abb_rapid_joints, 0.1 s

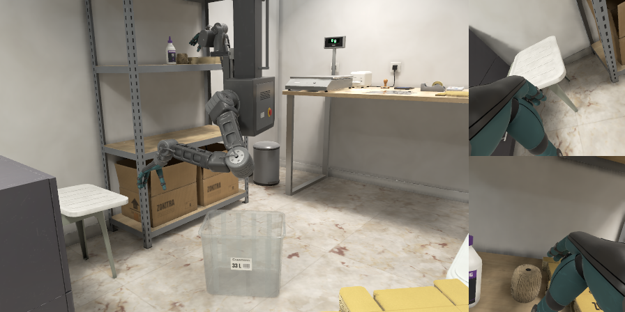R joints 96 41 -10 74 31 -99 28, 576 -503 1210, 59 17 -79, 73 -52 43, 96, tips 15 -12 123, 21 106 124, 4 106 125, -13 107 122. L joints -48 33 31 140 39 -62 10, 319 395 554, 0 0 -100, -100 0 0, 96, tips 15 12 123, 21 -106 124, 4 -106 125, -13 -107 122. Torso joints 44. Base. Camera -682 1738 1101, 39 -89 -24, -92 -40 -2
T_ROB_R: MoveAbsJ [96.4,41.0,-10.3,74.3,31.2,-99.3,27.7], vmax, fine, tool0;
T_ROB_R: g_MoveTo 96.0;
T_ROB_R: Set_thumb [15.0,-12.0,123.1];
T_ROB_R: Set_index [21.1,105.7,124.2];
T_ROB_R: Set_middle [3.9,106.3,125.3];
T_ROB_R: Set_ring [-12.5,106.7,121.6];
T_ROB_L: MoveAbsJ [-47.6,33.5,30.7,139.7,38.9,-61.6,9.6], vmax, fine, tool0;
T_ROB_L: g_MoveTo 96.0;
T_ROB_L: Set_thumb [15.0,12.0,123.1];
T_ROB_L: Set_index [21.1,-105.7,124.2];
T_ROB_L: Set_middle [4.0,-106.2,125.3];
T_ROB_L: Set_ring [-12.6,-106.9,121.5];
Set_torso [43.5];
Set_base [0.0,0.0,0.0];

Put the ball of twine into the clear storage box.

T_ROB_R: MoveAbsJ [96.4,40.8,-10.3,73.1,31.4,-98.3,27.0], vmax, fine, tool0;
Set_base [-0.1,0.1,0.0];
